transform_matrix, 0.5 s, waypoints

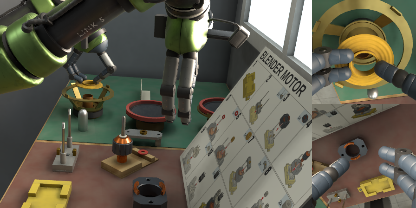R 658 -169 217, 4 2 -100, -27 -96 -3, 36, tips 0 -27 145, 12 26 147, -12 26 147. L 453 299 88, 0 0 -100, 97 -25 0, 23, tips 0 20 128, 12 -19 130, -12 -21 130. Base. Camera 602 -754 437, 3 94 -35, 100 0 7
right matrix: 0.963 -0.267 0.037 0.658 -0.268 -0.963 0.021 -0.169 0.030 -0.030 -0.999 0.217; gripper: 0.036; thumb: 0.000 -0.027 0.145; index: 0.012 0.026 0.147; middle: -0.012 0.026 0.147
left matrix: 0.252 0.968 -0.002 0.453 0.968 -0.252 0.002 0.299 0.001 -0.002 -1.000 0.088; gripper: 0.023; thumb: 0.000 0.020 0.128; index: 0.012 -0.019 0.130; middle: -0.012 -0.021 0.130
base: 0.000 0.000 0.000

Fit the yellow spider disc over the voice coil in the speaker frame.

right matrix: 0.963 -0.267 0.037 0.658 -0.268 -0.963 0.022 -0.169 0.030 -0.031 -0.999 0.217; index: 0.012 0.026 0.146; middle: -0.012 0.026 0.146
left matrix: 0.252 0.967 0.037 0.451 0.968 -0.253 0.004 0.301 0.013 0.035 -0.999 0.076; gripper: 0.008; thumb: 0.000 0.016 0.126; index: 0.012 -0.016 0.129; middle: -0.012 -0.018 0.129
